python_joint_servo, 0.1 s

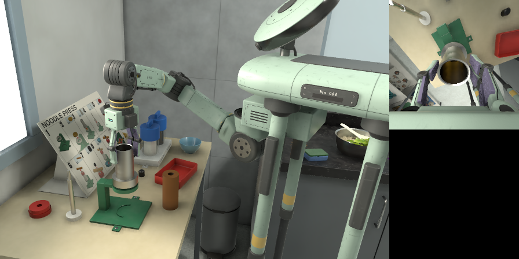R joints 8 110 -66 107 -63 105 108, 493 323 216, 0 0 -100, -3 -100 0, 66. Torso joints 617. Base. Camera -143 907 644, 51 -77 -37, -82 -56 4
arm.servo_j([0.141, 1.915, -1.156, 1.865, -1.103, 1.836, 1.892])
arm.gripper.move(0.066)
torso.move(0.617)
base.move(0.000, 0.000, 0.000)

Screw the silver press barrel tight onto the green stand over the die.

arm.servo_j([0.129, 1.893, -1.142, 1.866, -1.121, 1.860, 1.372])
